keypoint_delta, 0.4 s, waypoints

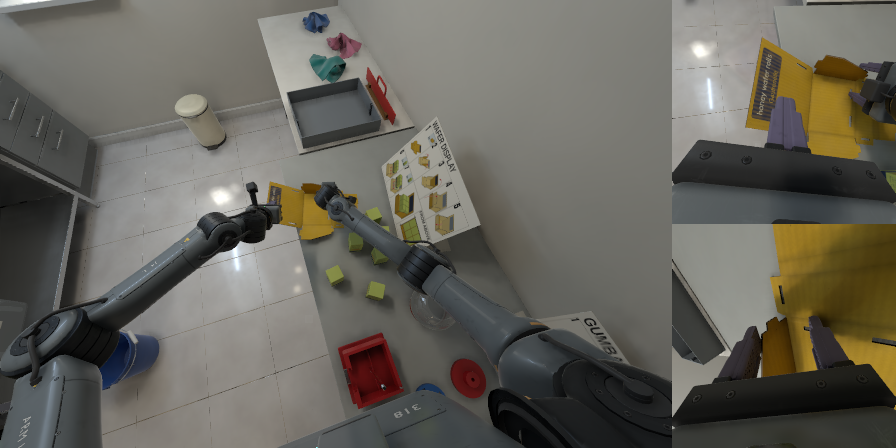R -26 801 492, 1 81 58, 2 58 -81, 58. L -214 673 363, 0 73 68, 100 0 0, 0. Base. Camera 1616, 0 92 40, 100 0 0

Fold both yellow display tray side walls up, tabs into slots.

R501513494500497505500503498 L525567463556549422444549422 B500500500
